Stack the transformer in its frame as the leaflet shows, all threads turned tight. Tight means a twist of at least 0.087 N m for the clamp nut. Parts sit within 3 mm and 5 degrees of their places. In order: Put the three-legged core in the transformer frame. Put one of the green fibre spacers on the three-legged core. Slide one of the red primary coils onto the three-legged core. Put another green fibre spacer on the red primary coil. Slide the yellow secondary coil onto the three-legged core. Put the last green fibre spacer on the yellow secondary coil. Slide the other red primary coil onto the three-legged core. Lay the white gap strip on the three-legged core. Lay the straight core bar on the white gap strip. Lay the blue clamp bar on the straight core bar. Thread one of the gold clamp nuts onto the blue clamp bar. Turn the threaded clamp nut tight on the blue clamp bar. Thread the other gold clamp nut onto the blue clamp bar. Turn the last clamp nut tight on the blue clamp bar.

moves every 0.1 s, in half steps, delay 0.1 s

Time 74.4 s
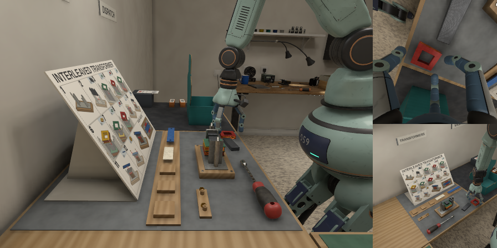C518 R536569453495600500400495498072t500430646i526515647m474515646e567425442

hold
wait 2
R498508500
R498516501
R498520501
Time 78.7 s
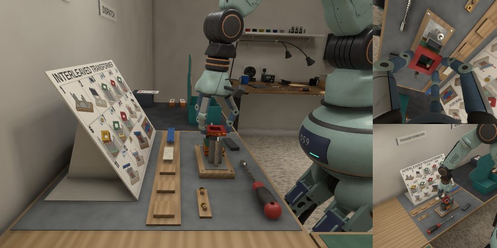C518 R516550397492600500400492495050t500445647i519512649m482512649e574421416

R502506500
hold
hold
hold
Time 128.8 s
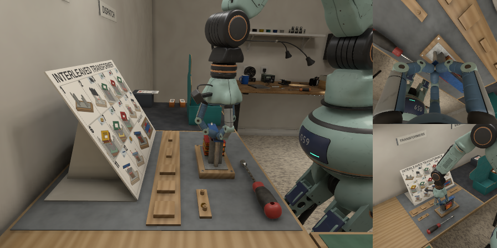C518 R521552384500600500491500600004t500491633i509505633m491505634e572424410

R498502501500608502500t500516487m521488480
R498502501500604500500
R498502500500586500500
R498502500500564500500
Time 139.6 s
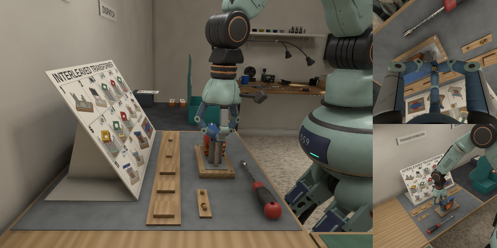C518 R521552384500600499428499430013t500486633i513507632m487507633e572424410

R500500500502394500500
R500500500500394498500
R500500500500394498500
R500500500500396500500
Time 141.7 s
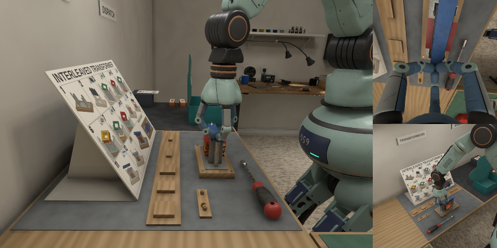C518 R521552384500600500591500458004t500491633i509506633m491505634e572424410

R500502500500594500500t500515488i481489481m519489481
R500502500500604500500t500515488
R500500500500606500500
R500500500500608500500
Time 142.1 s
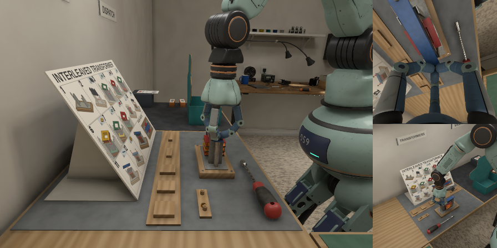C518 R521552384500600500552500414004t500491633i509506633m491505633e572424410

R500500500500606500500
R500500500500606500500
R500500500500604500500
R498500500500606500500
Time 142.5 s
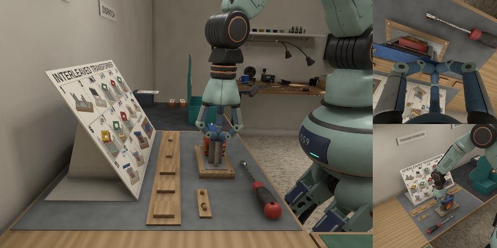C518 R521552384500600500474500403004t500491633i509506633m491505633e572424410

R499500498500606500500
R499500498500606500500
R498500500500606500500
R498500500500608502500
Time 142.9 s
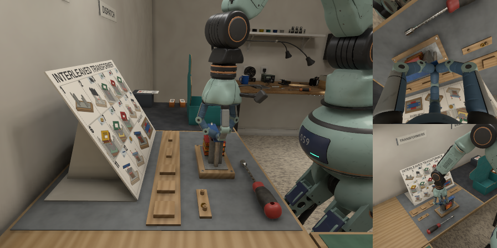C518 R521552384500600500413500450004t500490633i509505633m491505633e572424410

R498500500500606502500
R498500500500606500500
R498500500500606500500
R498500500500608500500
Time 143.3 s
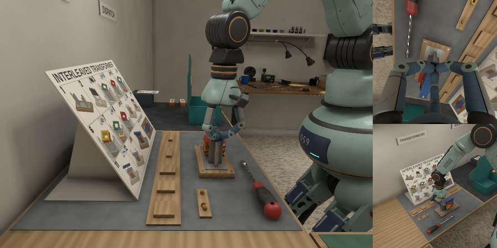C518 R521552384500600500407500537004t500490633i509505633m491505633e572424410

R498500500500608500500
R496500499500604500500
R498500500500604502500
R498500500500608502500
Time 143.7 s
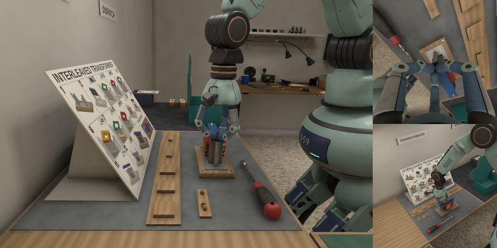C518 R521552384501600500461500592004t500490633i509505633m491505633e572424410

R498500500500608500500
R498500501500606500500
R498500501500602500500
R498500501500586500500
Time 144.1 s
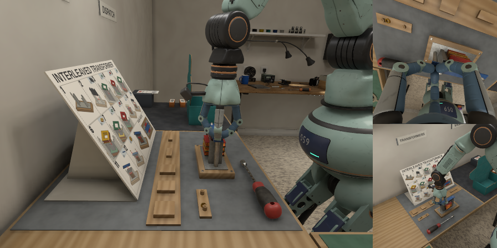C518 R521552384500600500539500592004t500491633i509506633m491505633e572424410

R498500501500566500500
R498500501502536500500
hold
hold
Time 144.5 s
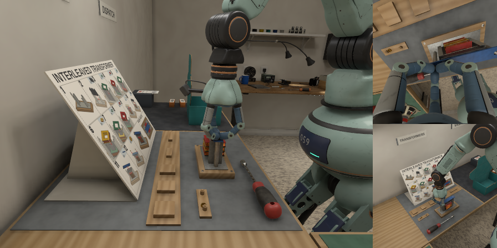C518 R521553384500600500572500570004t500491633i509506633m491505633e572424410

hold
R500500500500500500500
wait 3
R498500501500498500500t500509493i487493489m513493489
R498500501500496500500t500502499i498499499m503499499
R498500501500496500500t500498500i501501500m499501500
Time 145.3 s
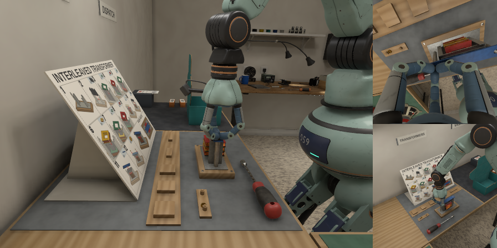C518 R521553384500600500572500569004t500491633i509506633m491505633e572424410

R498500501500492500500t500496500i504502500m497502500
R500502502500474500500t500495500m496502500
R500502500500452500500m497502500
R500500500500426500500i501500500
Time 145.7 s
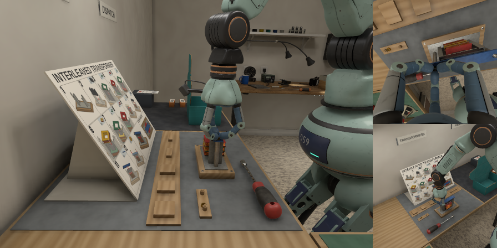C518 R521553384500600500561500579012t500486633i512507633m488506633e572424410

R500500500500406500500
R500500500500396498500
R500500500500396498500
R500500500500396500500
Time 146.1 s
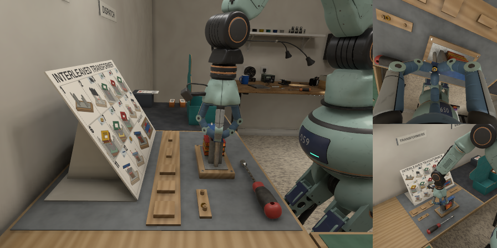C518 R521553384500600500495500600014t500486633i513507633m487507633e572424410

R500500500500394500500
R500500500500394500500
R500500500498392500500
R500500500498392500500
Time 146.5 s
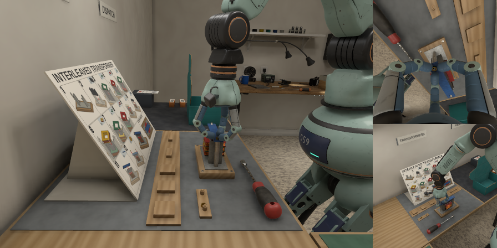C518 R521553384500600500433500574014t500486633i513507633m487507633e572424410

R500500500500396500500
R500500500502394500500
R500500500500392500500
R500500500500394498500
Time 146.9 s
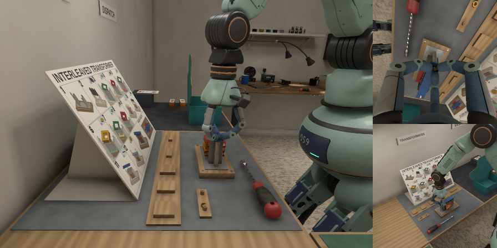C518 R521553384500600500400500493014t500486633i513507633m487507633e572424410

R500500500500394500500
R500500500500392500500
R500500500500394500500
R500500500500394500500
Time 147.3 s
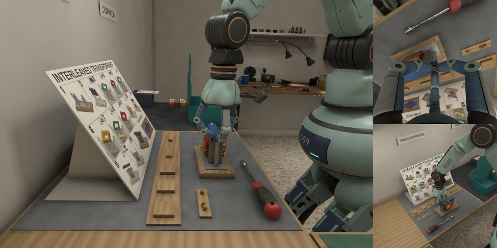C518 R521553384500600500436500423014t500486633i513507633m487507633e572424410

R500500500500394500500
R500500500500394500500
R500500500500394500500
R500500500500394500500
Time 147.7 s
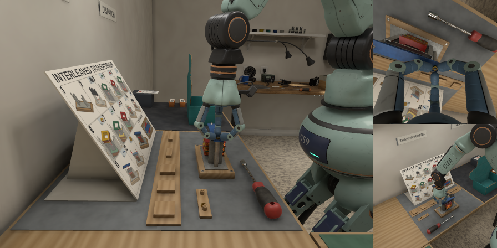C518 R521553384500600500500500400014t500486633i513507633m487507633e572424410

R500500500500394500500
R500500500500394500500
R500500500500396500500
R500500500500414500500
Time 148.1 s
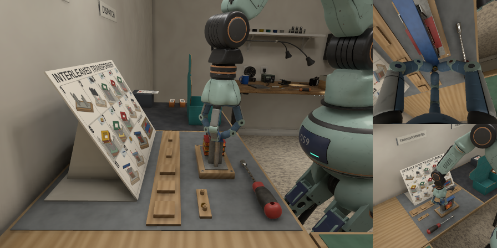C518 R521553384500600500578500437014t500486633i513507633m487507633e572424410

R500500500500436500500
R500500500500464500500
hold
hold
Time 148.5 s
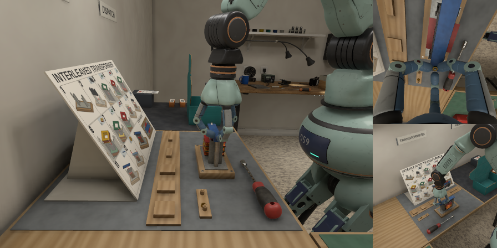C518 R521553384500600500596500472014t500486633i513507633m487507633e572424410

Rt500505500i495497500m505497500
R500500500500502500500
R500500500500504500500t500505499i495497499m505497499
R500500500500508500500t500505500
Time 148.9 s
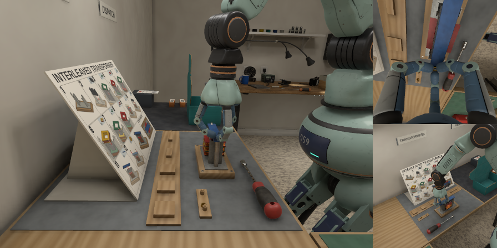C518 R521553384500600500596500471006t500490633i510505633m491505634e572424410

R500500500500526500500t500500499i498499499
R500500500500548500500t500503497i494497496m506497496
R500502500500574500500t500504496i493496495m507496495
R500502500500594500500t500505497i492496495m508496495
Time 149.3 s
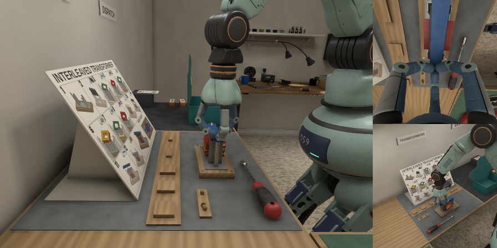C518 R521552384500600500588500453005t500490633i509505633m491505634e572424410

R500500500500604500500t500506496i491495494m508495494
R498500500502606500500i491495493m509495493
R498502500502608500500t500507496i490495493m510495493
R498502500500608500500t500507495i489494492m511494492
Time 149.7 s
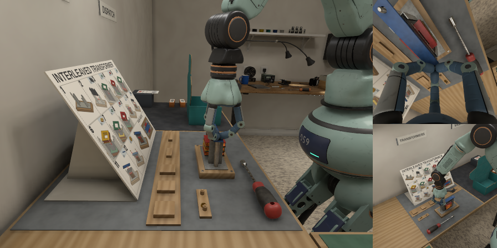C518 R521552384500600500524500403004t500490633i509505633m491505633e572424410

R498502500500606500500
R498502500500606500500t500509494i488493491m512494491
R498502500500606502500i487493490m513493490
R498502500500608502500
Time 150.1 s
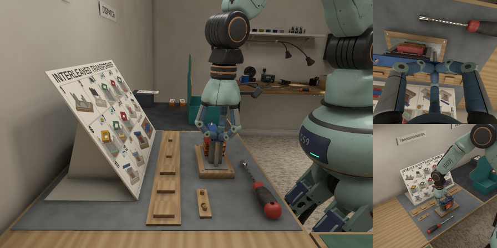C518 R521553384500600500447500415004t500490633i509505633m491505634e572424410

R498502500500606500500t500510493i486492489m514493489
R498502500500606500500t500511492i485492488m515492488
R498502500500608500500
R498502500500606500500t500512492i484491487m516492487
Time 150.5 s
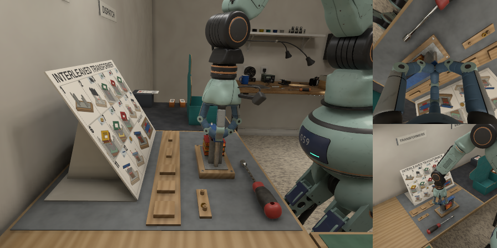C518 R521553384500600500405500469004t500490633i509505633m491505634e572424410

R498502500500606500500t500512491i483491486m517491486
R498502500500608500500
R498502500500606502500t500513490i482490484m518490484
R498502500500606502500
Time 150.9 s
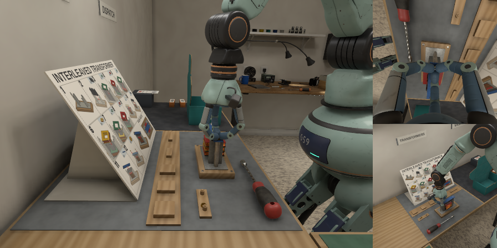C518 R521553384500600500416500555004t500490633i509505634m491505634e572424410

R498502500500608500500t500514489i481489483m519490483
R498502500500606500500
R498502501500608500500t500515488i480489481m520489482
R498502501500608500500
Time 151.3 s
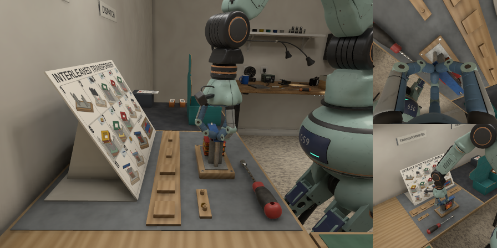C518 R521553384500600500481500598004t500490633i509505634m491505634e572424410

R498502500500606500500t500516487i479488480m521489480
R498502500500604500500
R498500501500586500500
R498500501500564500500
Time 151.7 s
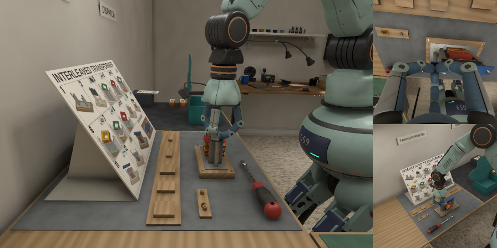C518 R521553384500600500555500584004t500491633i509505634m491505634e572424410

R498502501500536500500
R500500500500490500500
hold
hold
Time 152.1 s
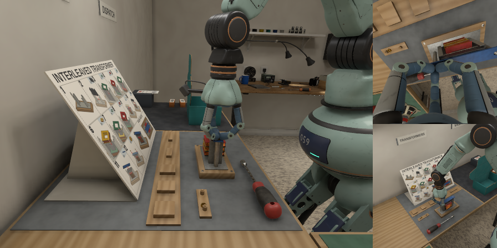C518 R521553384500600500566500575004t500491633i509505634m491505634e572424410

hold
hold
R500500500500508500500
R500500500500516500500
R500500500500520500500
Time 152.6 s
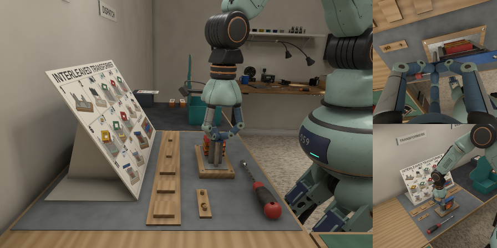C518 R521553384500600500568500573004t500491633i509505634m491505634e572424410

R500500500500520500500
hold
R500500500500504500500
hold
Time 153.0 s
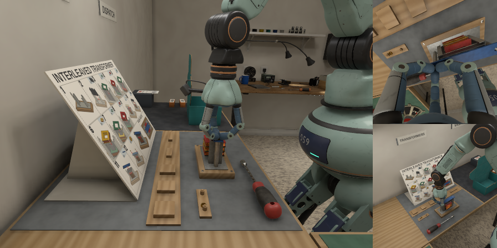C518 R521553384500600500575500566004t500491633i510505634m491505634e572424410

hold
Rt500508494i488493491m511493491
Rt500501500i499500500m501500500
Rt500498500i502501500m498501500
Rt500495500i504502500m496502500
Rt500493499i506504499m493504499
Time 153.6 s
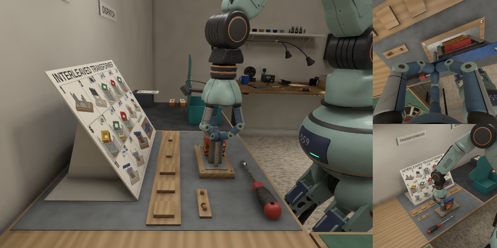C518 R521553384500600500576500565008t500489633i511505634m490506634e572424410

Ri504503499m495503499
Ri502502499m498501499
hold
Ri499500500
hold
Rt500501500
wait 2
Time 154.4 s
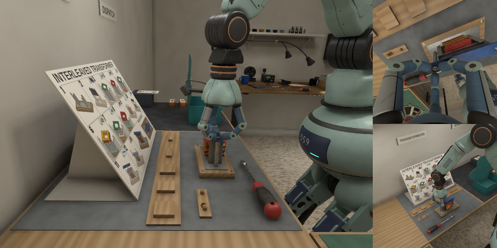C518 R521553384500600500576500565017t500484632i514508633m486508633e572424410

R494486484500480500500i498499499m502499499
R488476464500458500500t500502498i495497497m504497497
R486486449500432500500t500501500i498499499m501499499
R483506442500410500500t500503499i497498498m503498498
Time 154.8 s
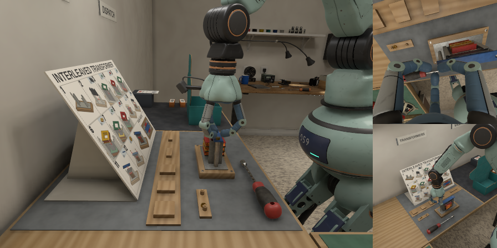C518 R520549378500600500560500580012t500485631i511506631m488507631e572424409

R480518439500402500500t500498501i501501501m498501501
R482526440500402500500t500501500i499499500m501499500
R482530440498400500500t500499501i501501502m498501502
R483534442498398500500t500502499i498499499m502499499
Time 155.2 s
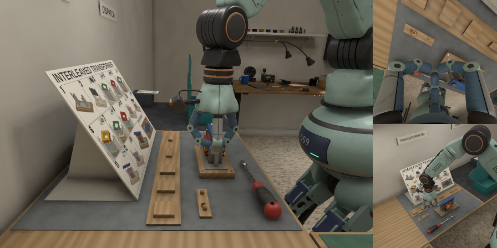C518 R515555364501600500482500598011t500486632i511506632m488506631e567432400

R482538446500398500500t500500501i501501501m500500501
R484540449500400500500
R487542454498402500500t500500501i502501501m499501501
R489544460498408500500
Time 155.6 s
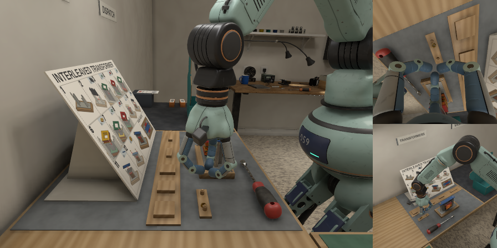C518 R512562354501600501425500566011t500486633i511507632m488506632e563439393

R490540473498428501500
R494530484500452502500
R498520493500476500500
R500512498
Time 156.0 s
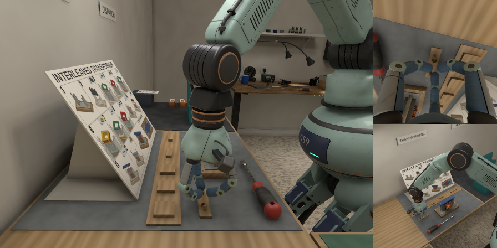C518 R510570348500600501403500523012t500486633i512507632m488507632e560448388

hold
hold
R500500500
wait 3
R500508500500510502500
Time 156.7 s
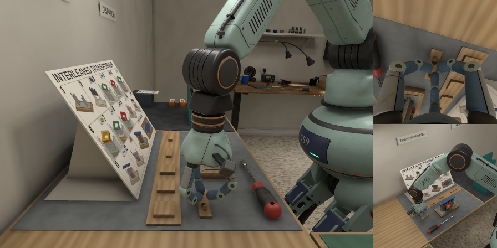C518 R511571348500600501403500523012t500486633i512507632m488507632e560448388

R500516498500518502500
R500522498500514500500
R500522498
R500516500
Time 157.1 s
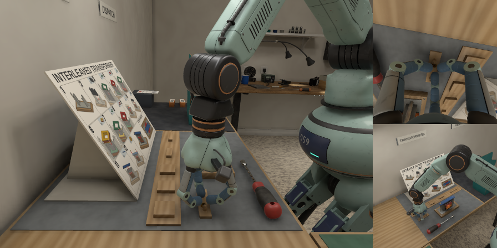C518 R511575348500600501405500532012t500486633i512507632m488507632e559451387

hold
hold
Ri496498500m504498500
hold
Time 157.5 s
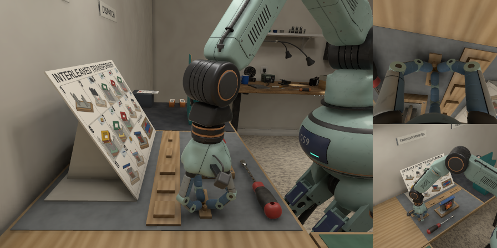C518 R511576348500600501405500532011t500486633i511507633m488507632e558451387

Ri496497500m504498500
Ri496497500m504497500
Ri496497500m504497500
Rt500502499i498499499m501499499
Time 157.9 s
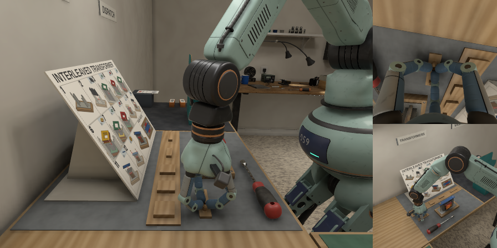C518 R511576348500600501405500532006t500486633i508504633m492505633e558451387

Rt500504498i496498496m503499497
hold
Ri497498497m503498497
R500502502
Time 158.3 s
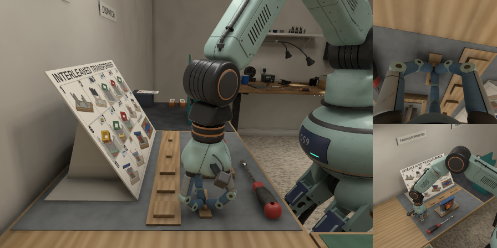C518 R511576348500600501405500532005t500487632i507505632m492505632e559451387

hold
hold
R500502502
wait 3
R500482500
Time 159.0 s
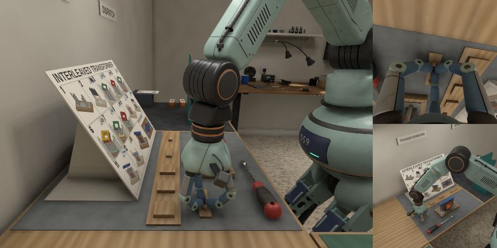C518 R511576348500600501405500532005t500487632i507505632m492505632e558451387

R500462502500496500500
R502444509500476500500t500502499i498498498
R504438519500452500500m503498498
R506440532500426500500
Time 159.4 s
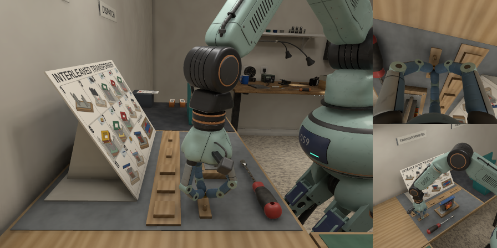C518 R511567350500600500402500520005t500487633i507504632m492504632e562443391

R506448545500408498500t500503498i497497497
R507458555500402498500
R510464562500398500500
R511472564500396500500
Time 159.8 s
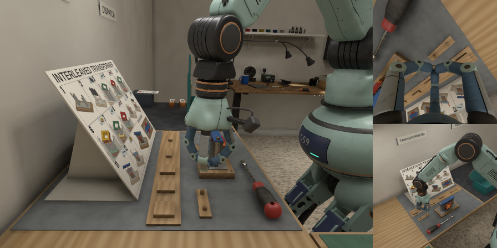C518 R512557358500600500407500463005t500487633i508504632m492504632e565436396

R511478566502398499500
R510480568502396499500
R510484568500398500500
R512486569500398500500
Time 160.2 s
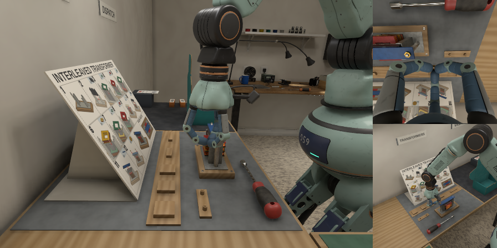C518 R514552373500600500460500409005t500487633i508504632m492504632e569428405

R512488569502400500500
R512492569502398500500
R510494568502398499500
R510494570502396499500
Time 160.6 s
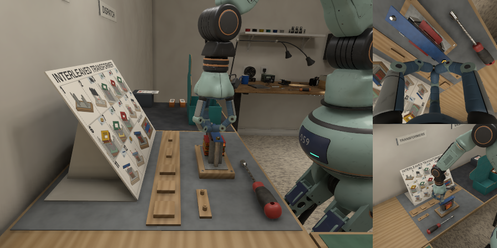C518 R517549390499600499543500410005t500487633i508504632m492504632e573422415

R512496571500398500500
R512500569500400500500
R511502564502408500500
R506504551502432500500
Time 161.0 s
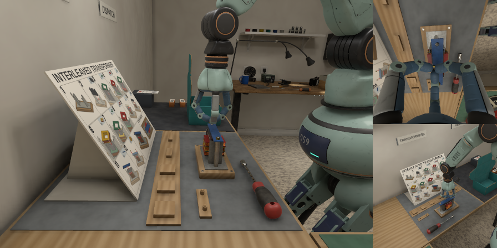C518 R520548405500600499593500464005t500487633i508504632m492504632e575419421

R506504534500460500500
R503506521500482500500
R502504511i498498498
R501504504502500499500t500502499i499498499m502499498
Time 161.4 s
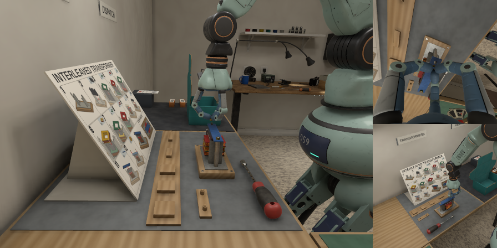C518 R521549412500600499599500490005t500487633i508504632m492504632e575419423

hold
Ri498499499
hold
hold
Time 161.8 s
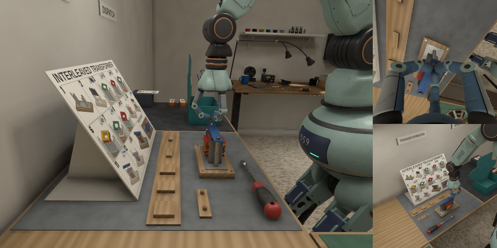C518 R521550413500600500599500490005t500487633i508504632m492504632e574419423

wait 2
R502502500
R502504500
R502506500
R500508500
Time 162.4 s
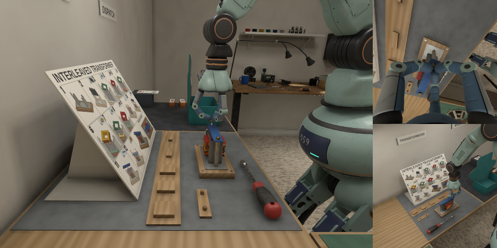C518 R521550413500600500599500490005t500487633i508504632m492505632e574419423

R500508500
R500506500
hold
hold
